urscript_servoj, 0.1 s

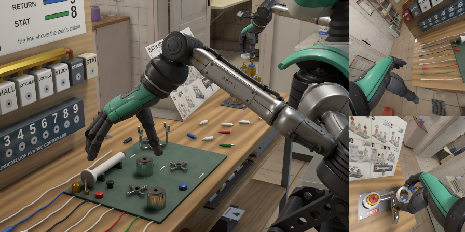R joints 115 86 -102 83 68 -68 39, 494 -619 194, -1 0 -100, 76 -65 -1, 47, tips 15 14 124, 24 75 125, 6 76 125, -10 43 56, -22 42 51. L joints 101 121 -68 130 83 -82 36, 312 494 273, 1 0 -100, -88 -47 -1, 96, tips 15 12 123, 21 -106 124, 4 -106 125, -13 -107 122, -28 -104 102. Torso joints 269. Base. Camera -152 1139 648, 46 -81 -36, -87 -49 0
servoj([2.0094, 1.5086, -1.7844, 1.4420, 1.1787, -1.1953, 0.6886]) # right
rq_move(131) # right
set_thumb([0.015, 0.014, 0.124]) # right
set_index([0.024, 0.075, 0.125]) # right
set_middle([0.006, 0.076, 0.125]) # right
set_ring([-0.010, 0.043, 0.056]) # right
set_little([-0.022, 0.042, 0.051]) # right
servoj([1.7683, 2.1170, -1.1936, 2.2608, 1.4429, -1.4281, 0.6324]) # left
rq_move(0) # left
set_thumb([0.015, 0.012, 0.123]) # left
set_index([0.021, -0.106, 0.124]) # left
set_middle([0.004, -0.106, 0.125]) # left
set_ring([-0.013, -0.107, 0.122]) # left
set_little([-0.028, -0.104, 0.102]) # left
set_torso([0.269])
set_base([0.000, 0.000, 0.0000])

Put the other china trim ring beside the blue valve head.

servoj([2.0956, 1.4209, -1.9210, 1.2101, 1.2268, -1.1294, 0.6411]) # right
rq_move(171) # right
set_thumb([0.015, 0.027, 0.123]) # right
set_index([0.024, 0.070, 0.125]) # right
set_middle([0.006, 0.069, 0.124]) # right
set_ring([-0.011, 0.042, 0.057]) # right
set_little([-0.021, 0.041, 0.051]) # right
servoj([1.7694, 2.1159, -1.1976, 2.2608, 1.4402, -1.4277, 0.6330]) # left
set_base([0.000, 0.000, 0.0002])
